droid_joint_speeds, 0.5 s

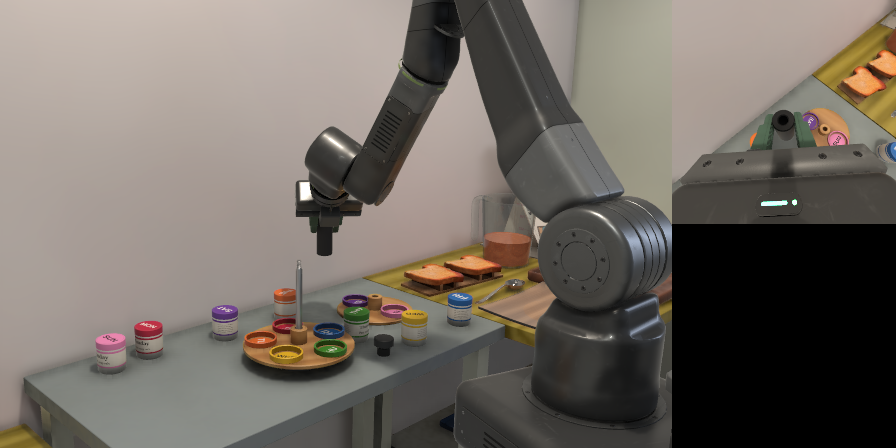R joints -16 42 106 -110 27 -42, 645 87 970, 70 -25 -67, -34 -94 0, 28. Torso joints 486. Camera -567 652 1309, 87 -42 -24, -43 -90 1

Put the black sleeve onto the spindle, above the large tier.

[-0.56, -0.31, 0.24, 0.69, 0.32, -0.22, 0.82, 0.000]
